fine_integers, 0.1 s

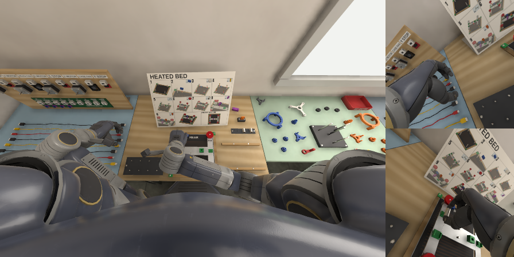R 321 80 81, 7 0 -100, 100 -1 7, 10, tips 16 29 124, 16 63 126, 6 45 63, -10 43 56, -22 42 51. L 324 341 151, 0 0 -100, -100 1 0, 44, tips 15 -17 124, 24 -76 126, 6 -76 125, -10 -40 66, -22 -39 60. Base. Head 0 63. Camera 95 1 685, 45 0 -89, 0 -100 0
32082,7993,8082,21894,21774,779,993,1567,2907,12434,1565,6307,12553,649,4493,6308,-1007,4315,5589,-2182,4168,5107,32378,34113,15079,-22113,22287,-15,4373,1540,-1744,12424,2403,-7596,12551,602,-7639,12533,-1025,-3989,6594,-2171,-3876,5984,0,0,0,-9,10980

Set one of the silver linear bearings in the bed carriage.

32172,7960,7724,21892,21775,777,0,1620,4069,12139,1695,5106,12159,647,4500,6308,-1020,4343,5566,-2118,4081,5185,32359,34097,15086,-22112,22283,-6,4340,1541,-1753,12424,2399,-7583,12550,604,-7650,12533,-1030,-3987,6605,-2146,-3877,5986,-13,1,2,0,10965
